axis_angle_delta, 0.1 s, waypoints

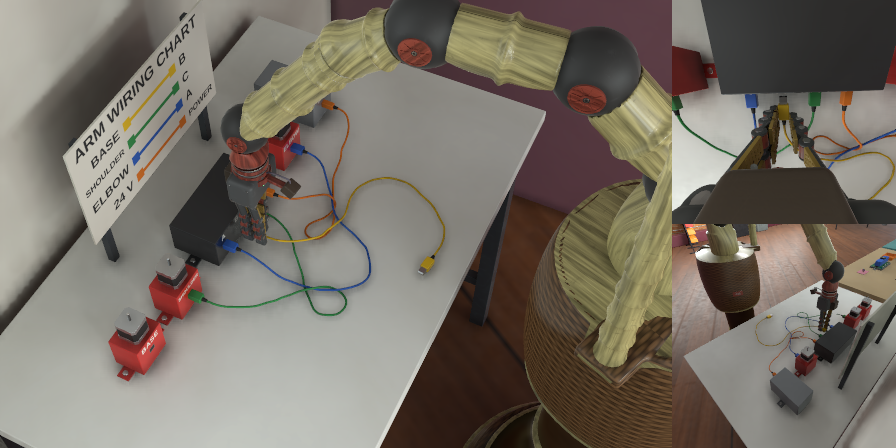R 630 337 876, 0 0 -100, 39 -92 0, 15. Base. Camera -297 932 2338, 46 -39 -80, -66 -75 -1

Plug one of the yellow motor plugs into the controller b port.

position: 0.8 0.3 0.0; rotation: 0.16 -0.12 0.98 0.5; gripper: 0.0
base: 0.1 0.1 0.0
